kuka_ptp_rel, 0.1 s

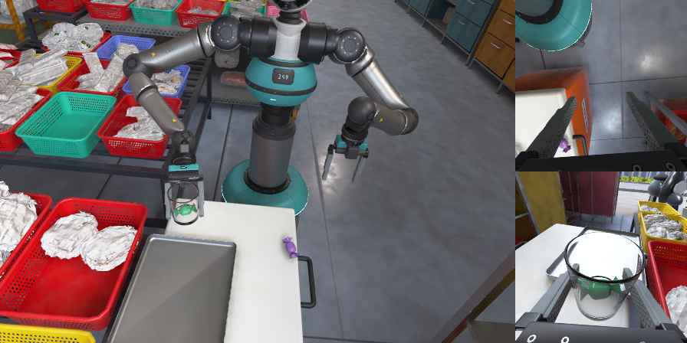R joints 22 70 -66 116 -38 -35 -73, 451 -234 166, 91 19 -37, 19 -98 -3, 73. L joints 23 49 -28 135 62 -115 57, 278 196 196, 0 0 -100, -1 100 0, 80. Torso joints 25. Camera 1062 -79 831, -77 3 -63, -4 100 9

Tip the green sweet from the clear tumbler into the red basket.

R: PTP_REL {A1 2.12, A2 -0.98, A3 0.67, A4 -3.91, A5 3.35, A6 1.65, A7 -0.23}
R: GRIP(63.5)
